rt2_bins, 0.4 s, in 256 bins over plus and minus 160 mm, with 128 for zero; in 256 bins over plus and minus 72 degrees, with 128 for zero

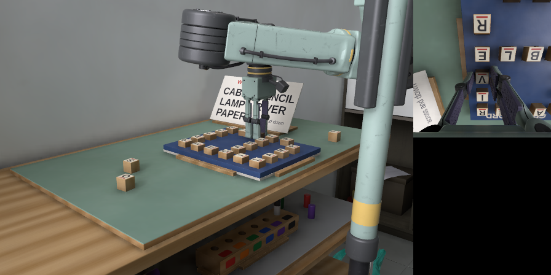R 560 97 53, 0 0 -100, -40 92 0, 33. Base. Camera -401 637 335, 89 -36 -27, -38 -93 -1

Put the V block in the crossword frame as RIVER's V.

0 128 128 139 128 128 128 100 128 128 128
